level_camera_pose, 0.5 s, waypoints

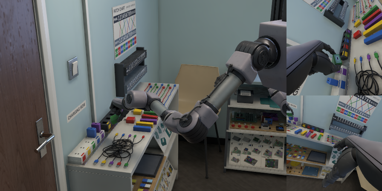R 442 632 1835, -38 91 -15, -83 -26 49, 96, tips 15 -12 123, 26 105 124, 5 106 125, -16 106 122, -40 102 103. L -139 660 1526, -43 88 18, 24 31 -92, 9, tips 20 -38 125, 24 -88 125, 5 -34 76, -11 -33 67, -26 -32 61. Base. Camera 785, -1 34 94, 100 3 0
R610658709462591485417474549096t500500500i500500500m500500500r500500500l500500500 L465665631457588518524531408009t500500500i500500500m500500500r500500500l500500500 B500500500

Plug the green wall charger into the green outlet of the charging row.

L463658625483595526556531423000t503477490i498524497l500500501
